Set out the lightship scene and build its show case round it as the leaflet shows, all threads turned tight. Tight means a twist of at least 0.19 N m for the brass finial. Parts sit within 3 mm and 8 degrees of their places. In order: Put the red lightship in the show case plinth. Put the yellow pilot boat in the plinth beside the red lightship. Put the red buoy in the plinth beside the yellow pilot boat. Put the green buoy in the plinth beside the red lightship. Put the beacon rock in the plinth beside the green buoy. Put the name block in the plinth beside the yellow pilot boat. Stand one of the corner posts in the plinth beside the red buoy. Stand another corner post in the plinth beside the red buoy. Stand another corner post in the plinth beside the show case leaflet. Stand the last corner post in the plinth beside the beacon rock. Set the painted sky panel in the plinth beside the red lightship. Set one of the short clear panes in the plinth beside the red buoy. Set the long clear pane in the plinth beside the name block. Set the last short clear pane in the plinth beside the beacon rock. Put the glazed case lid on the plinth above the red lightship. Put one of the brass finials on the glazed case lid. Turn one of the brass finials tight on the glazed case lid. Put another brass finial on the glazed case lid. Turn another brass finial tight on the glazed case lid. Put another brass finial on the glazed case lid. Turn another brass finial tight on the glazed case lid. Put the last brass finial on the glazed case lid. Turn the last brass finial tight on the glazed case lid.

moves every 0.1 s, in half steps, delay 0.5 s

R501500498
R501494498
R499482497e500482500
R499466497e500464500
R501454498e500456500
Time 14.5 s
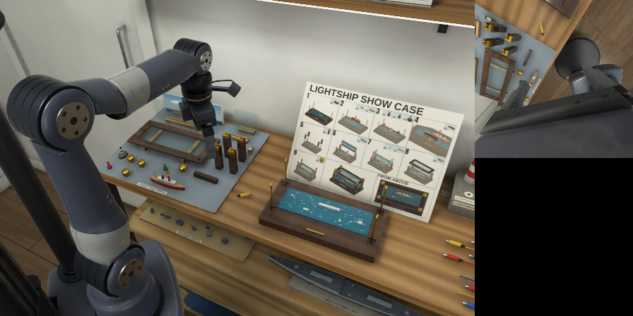C542 R469659438499600500533500406110e425584367

R501446498e498458499
R501450498e498458499
R500456500e500458500
R498460499e500458500
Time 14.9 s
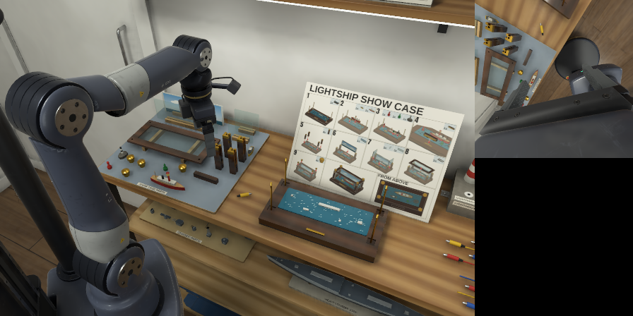C542 R469656438499600500533500406110e425583367

R499458497e500458500
R501462498e500458500
R501472498e501460503
hold
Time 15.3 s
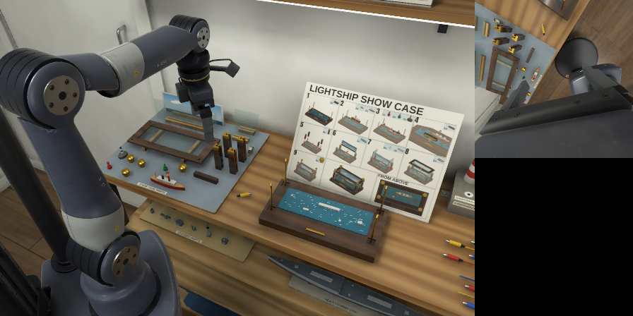C542 R469645438499600500533500406110e425573367

hold
hold
hold
hold
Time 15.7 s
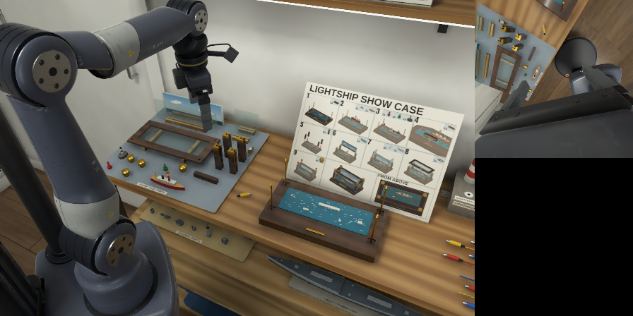C542 R469637438499600500533500406110e425564367

B500500501
B501499507
B502497517
B504496529
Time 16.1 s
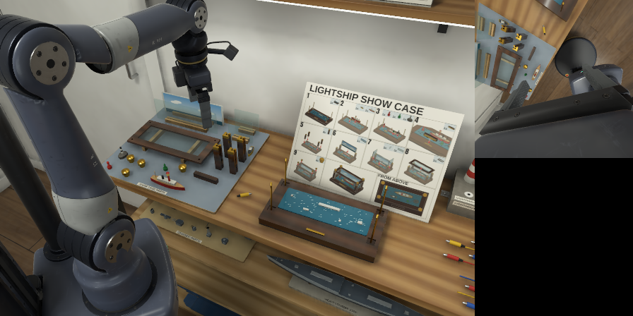C542 R469636438499600500533500406110e425562368

B506494540
B507493550
B508491559
B509491566
B510490572
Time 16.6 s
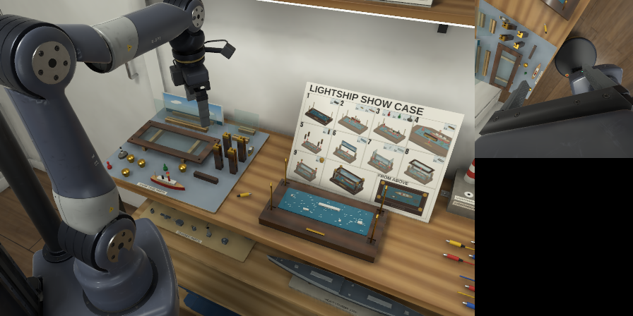C542 R467636439499600500537500407110e425562368

B511489575
B511489577
B511489576
B511490574
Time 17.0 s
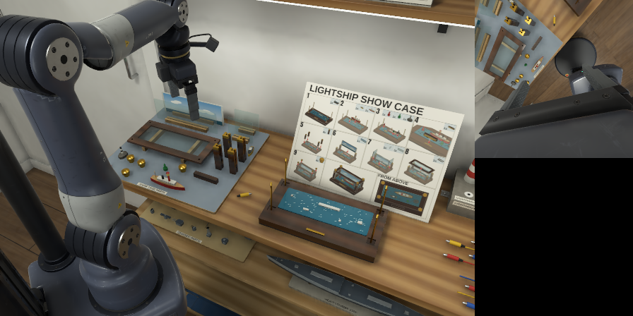C542 R457636446499600500551500414110e428562368

B510490570
B509491565
B508492557
B507493549
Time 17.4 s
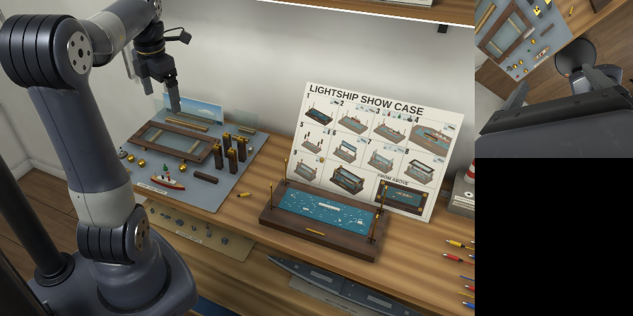C542 R442636452499600500570500428110e431562370

B505494539
B504496528
B502498516
hold
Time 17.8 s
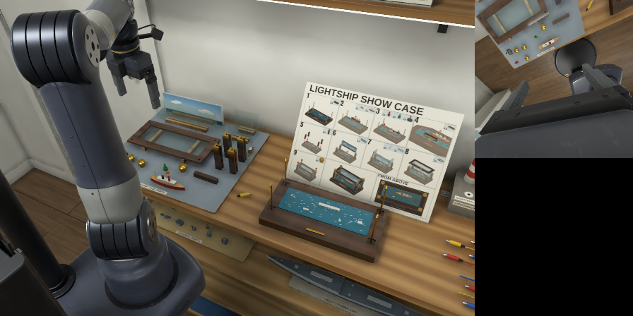C542 R429636454500600499582500442110e434562372

hold
hold
R504514500500490500496
R508530502500476500485
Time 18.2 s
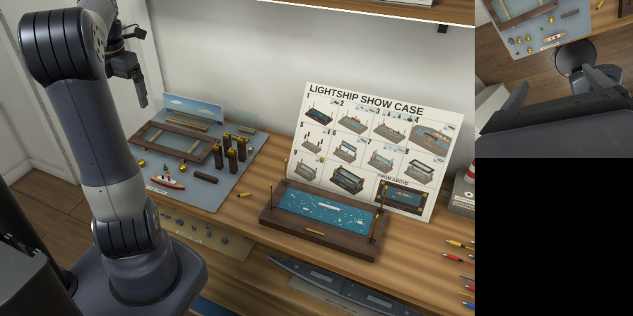C542 R420636455500600499588500453110e435562373

R512554507500458500500
R516574512500442500484
R520590514500430500500
R523600513500424500482
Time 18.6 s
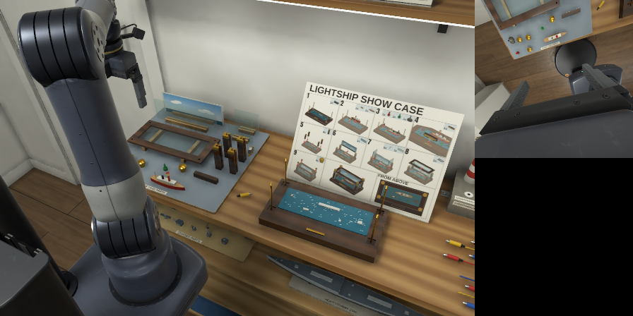C542 R420636455500600499589500454110e435562374

R523604513500420500500
R523602513502420501482
R523600513503420499500
R522600515503420499485
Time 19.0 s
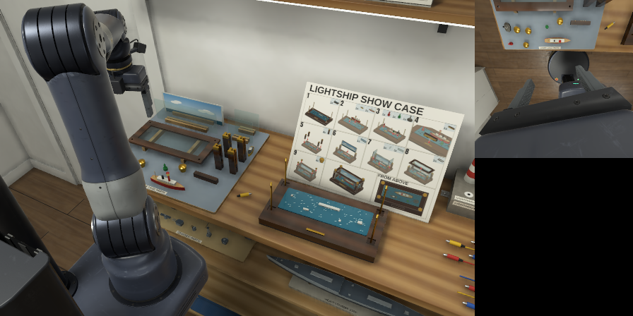C542 R423650457500600499599500489082e435562378

R520592514500428500500
R517580510500438500495
R513560505501454498500
R510536503501470498500
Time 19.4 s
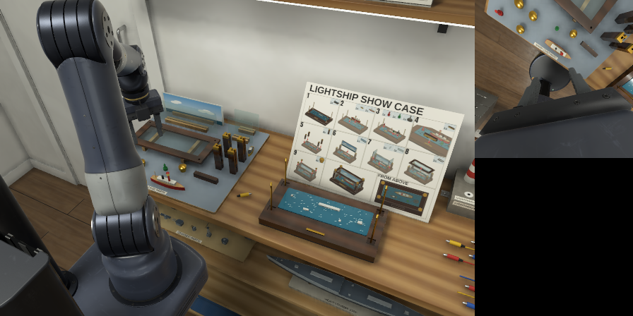C542 R427673460499600499588501547056e434564391

R504514500502484501500
hold
R501498498
hold
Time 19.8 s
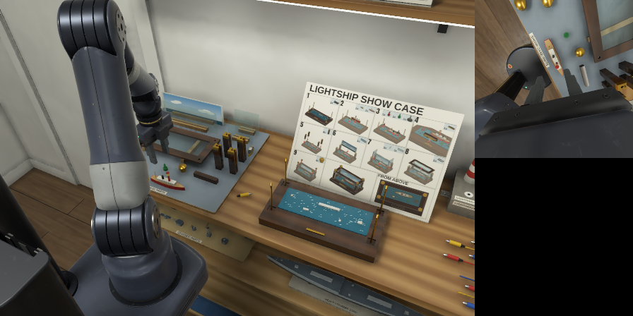C542 R431693463500600499553501585041e434570407

hold
hold
hold
hold
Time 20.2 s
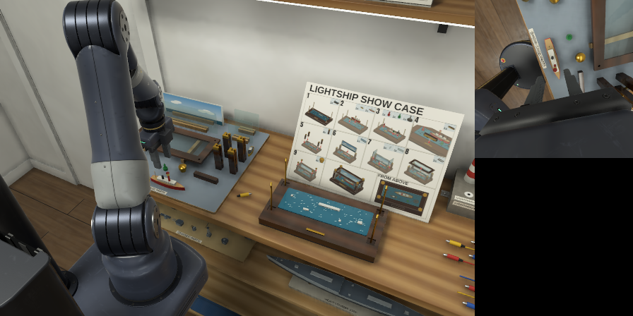C542 R432696463500600500545500590041e435571411

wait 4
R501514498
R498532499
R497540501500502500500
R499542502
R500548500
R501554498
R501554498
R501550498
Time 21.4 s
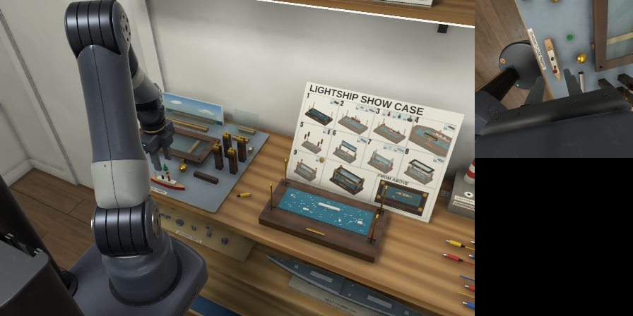C542 R432698463500600500545500589041e434573413

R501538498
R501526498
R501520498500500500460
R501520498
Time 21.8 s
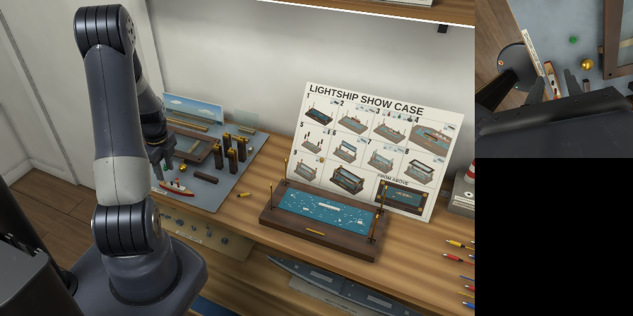C542 R431709464500600500546500589041e434578422

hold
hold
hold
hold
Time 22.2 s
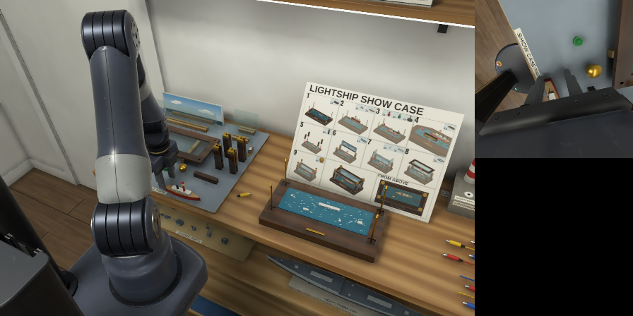C542 R431718464500600500546500589042e434583428

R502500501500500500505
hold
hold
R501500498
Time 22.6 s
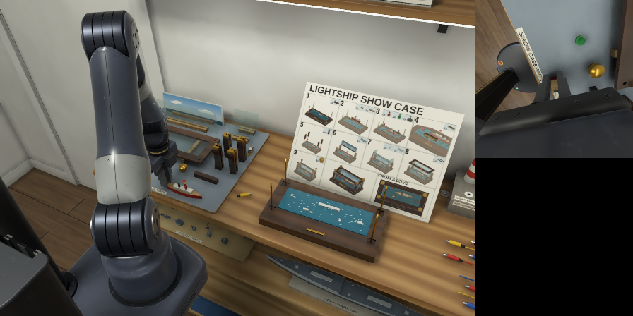C542 R431718463500600498546502589016e433583428

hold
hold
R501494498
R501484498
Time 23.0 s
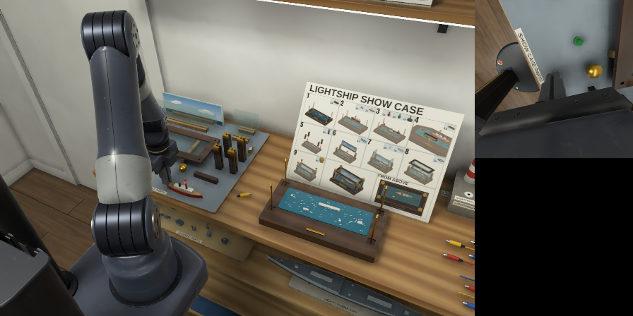C542 R431717464500600498546502589004e433583428

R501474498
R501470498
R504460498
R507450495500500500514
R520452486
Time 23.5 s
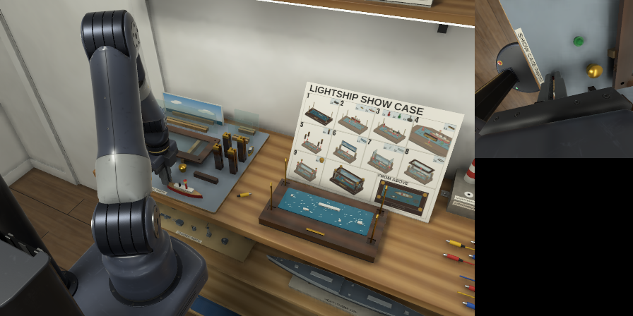C542 R431717464500600498546502589007e433583428

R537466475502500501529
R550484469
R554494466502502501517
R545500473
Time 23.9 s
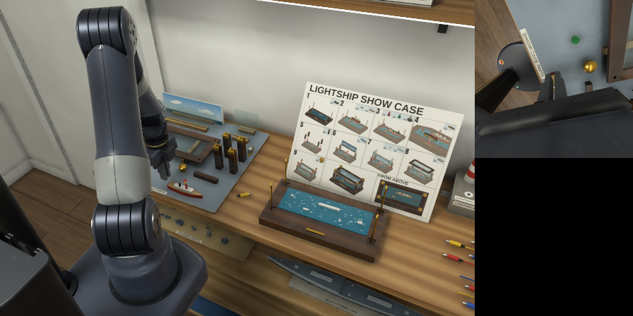C542 R431710464500600498546502589007e434579422

R532502479
R517502487
hold
hold
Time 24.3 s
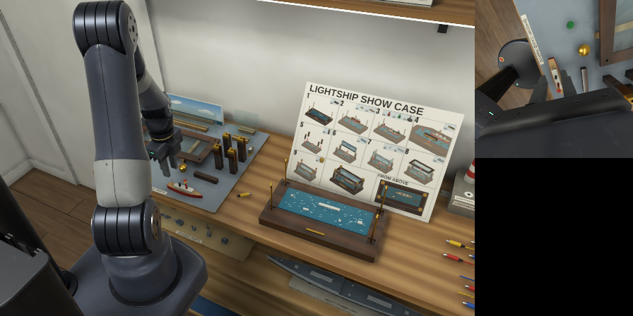C542 R438703459499600499546501589034e438573414

hold
hold
hold
R502512501
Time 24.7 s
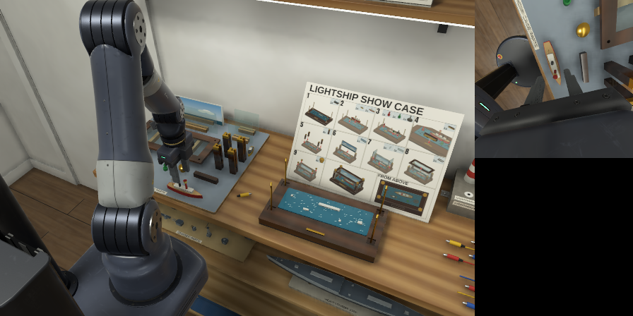C542 R446703455499600500547501589042e441572412

R502526501
R500538500
R501546498
R501548498
R501544498
R498536499
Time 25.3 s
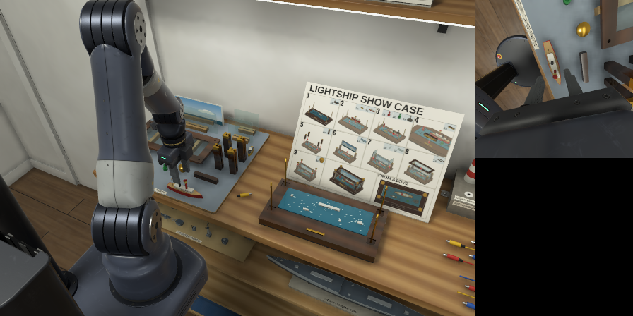C542 R446704455499600500546501589042e441573413

R498526499
R501514498
hold
hold
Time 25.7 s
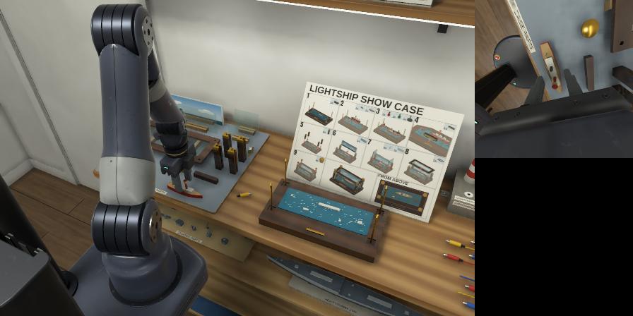C542 R446714455499600499546501589042e443578421

R501498498500500500460
hold
hold
hold
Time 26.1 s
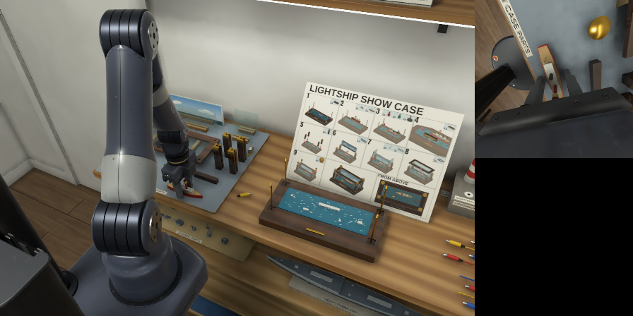C542 R445720455499600499546501589042e443582427

hold
hold
hold
hold
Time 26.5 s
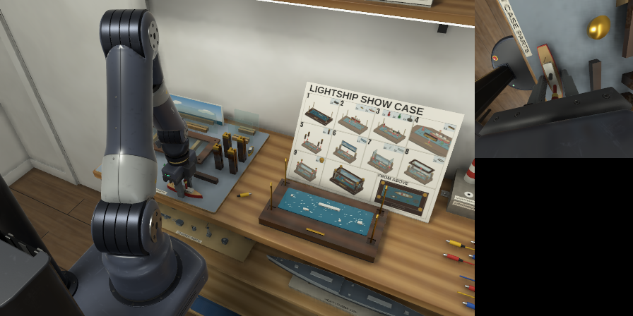C542 R446720455499600499546501589028e443582427

R499484497
R501464498
R504438498500502500500
R512420495500508500500
R534418489500528500500
R558430482500548500500
R576452479500566500500
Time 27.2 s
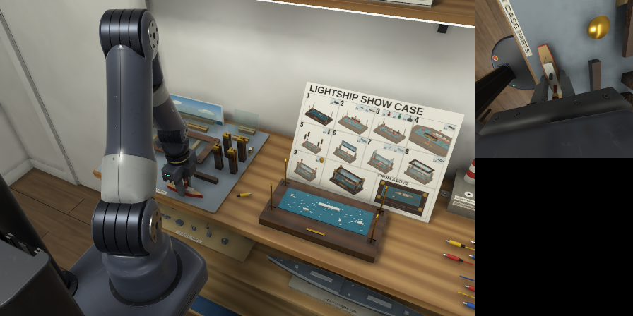C542 R446719455499600499547501589025e443581426

R588470474498576499500
R594478473498580499500
R594478475501580498500
R593480474499580497500
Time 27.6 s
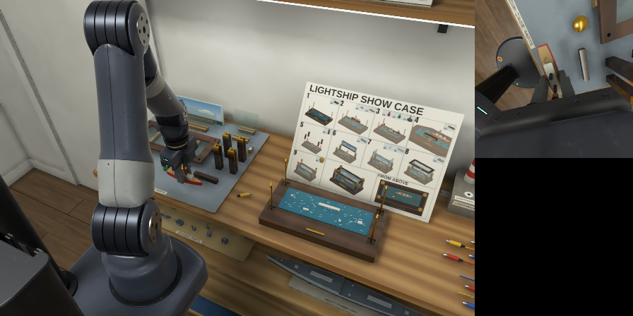C542 R449704454499600500555501584025e443572412

R593480474498580499500
R593480474500580500500
R593480474500580500500
R593480474498580499500
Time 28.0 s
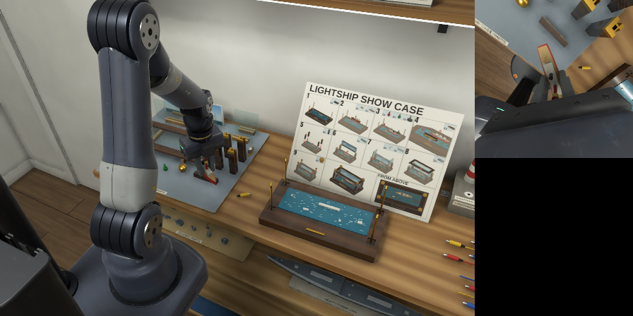C542 R465696450499600500587501549025e450569403

R593480474499578497500
R593480474499578497500
R593480474498580499500
R591480473500580500500
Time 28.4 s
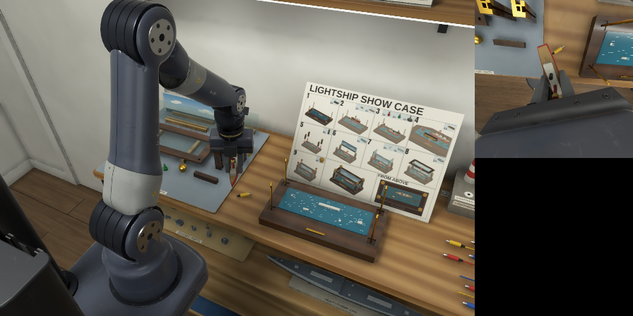C542 R488691445499600500598501482025e457569398

R591480473501580498500
R590480475499580497500
R592480476498580499500
R593486474500580500500
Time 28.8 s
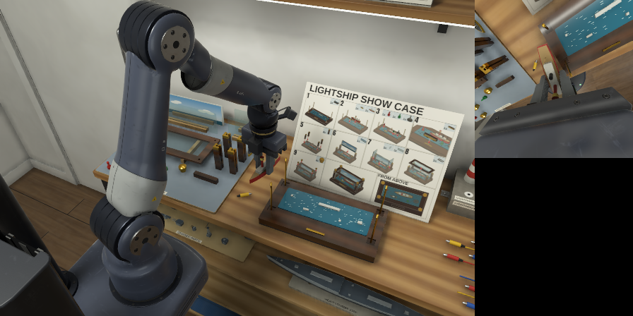C542 R508686439499600500570501429025e464570396

R588500474501576498500
R568532481501560498500
R544562488500540500500
R520576493500520500500
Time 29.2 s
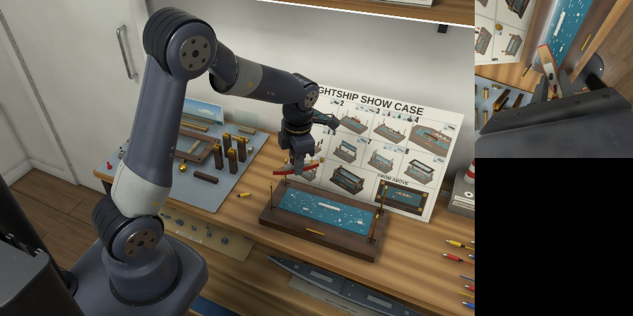C542 R526682435499600500524500403025e473573395

R505578498
R498576499
R497572501
R498556499
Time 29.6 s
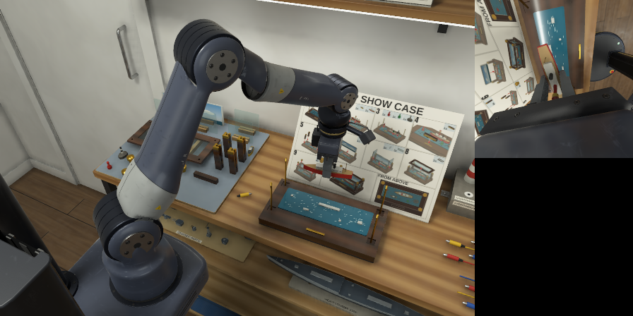C542 R547683430499600500463500407025e485580395

R498540499
R498518499
R498504499
hold
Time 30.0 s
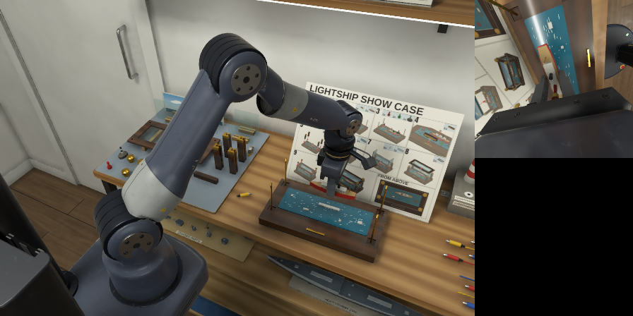C542 R550700429499600500454500411025e493588399

hold
hold
hold
R497498501
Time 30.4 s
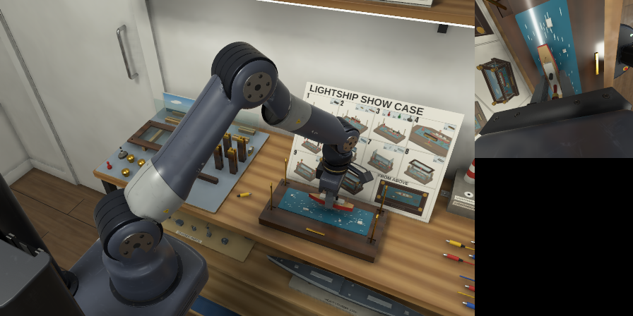C542 R550710429499600500454500411025e497592401

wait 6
R498508499
R499516502
R501518503
R501514503
hold
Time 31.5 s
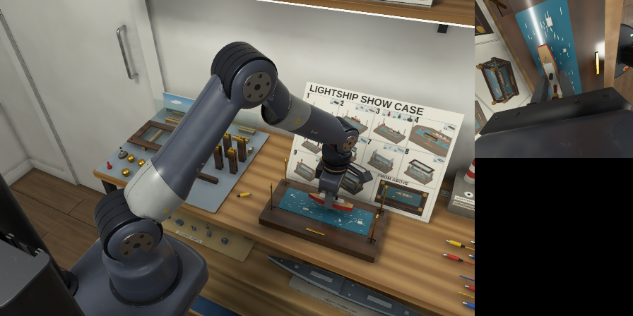C542 R550710429499600500454500411025e497592401

hold
R498498499
R498500499
hold
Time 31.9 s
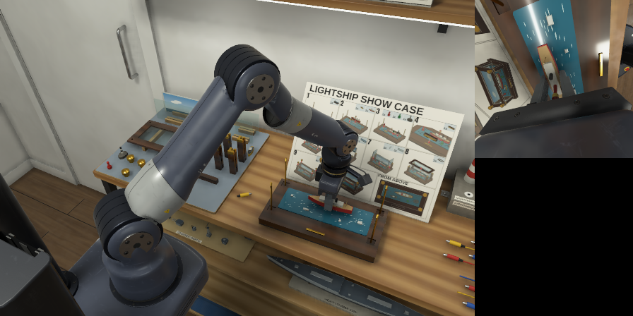C542 R550713430499600500454500411025e498594402

hold
R498502499
R498506499
R498508499
R498506499
R498504499
